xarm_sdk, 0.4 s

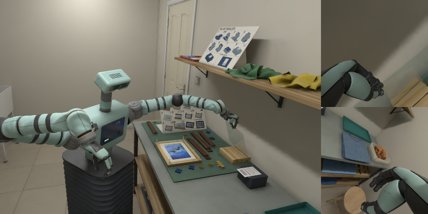R 408 -357 1153, 0 0 -100, 100 3 0, 33, tips 13 17 105, 20 62 105, 6 62 105. L 663 557 1076, 16 20 -97, -61 -75 -26, 0, tips 12 -32 105, 19 -40 105, 4 -43 105. Base. Camera 919 -810 1635, -49 81 -33, 84 54 5
right.set_servo_cartesian([407.7, -357.0, 1153.3, -180.0, 0.0, 91.8])
right.set_gripper_position(346)
right.move_thumb(12.8, 16.5, 104.6)
right.move_index(20.1, 62.1, 105.0)
right.move_middle(5.6, 61.8, 105.1)
left.set_servo_cartesian([662.7, 557.0, 1075.8, -165.0, -0.1, -38.8])
left.set_gripper_position(0)
left.move_thumb(11.9, -32.0, 104.8)
left.move_index(19.2, -40.4, 104.9)
left.move_middle(4.3, -43.0, 104.6)
base.move(0.0, 0.0, 0.0)

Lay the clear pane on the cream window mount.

right.set_servo_cartesian([407.9, -356.9, 1153.2, -180.0, 0.0, 91.8])
right.set_gripper_position(344)
right.move_thumb(12.8, 16.9, 103.8)
right.move_middle(5.5, 61.3, 105.1)
left.set_servo_cartesian([663.4, 556.9, 1081.9, -164.9, 0.0, -38.9])
left.move_thumb(15.2, -50.1, 96.8)
left.move_index(18.0, -35.9, 102.8)
left.move_middle(4.3, -38.1, 102.1)
base.move(0.1, 0.0, 0.0)
